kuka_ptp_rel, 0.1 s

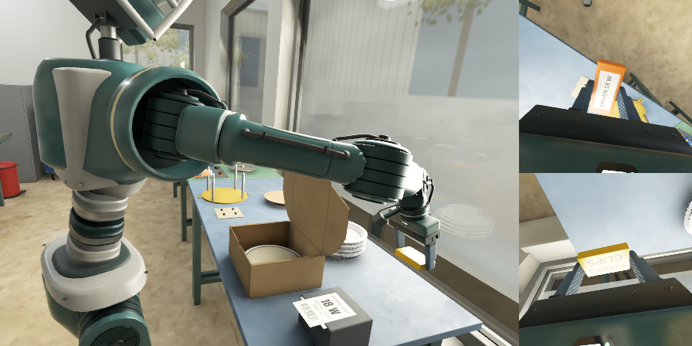R joints 78 53 -94 68 77 -61 39, 592 -434 145, 29 -10 -95, 34 94 0, 79. L joints 85 68 -94 101 87 -82 30, 439 365 194, -1 0 -100, 4 100 0, 42. Torso joints 486. Base. Camera -178 -674 527, 65 71 -26, 74 -67 6

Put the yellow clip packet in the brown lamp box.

R: PTP_REL {A1 -0.02, A2 -0.10, A3 0.00, A4 -0.16, A5 0.04, A6 0.00, A7 -0.07}
R: GRIP(75.6)
L: PTP_REL {A1 -0.02, A2 -0.08, A3 -0.01, A4 -0.13, A5 0.02, A6 0.01, A7 -0.05}
L: GRIP(37.2)
SET_base({forward -8.5, left 11.6, turn_left -3.13})
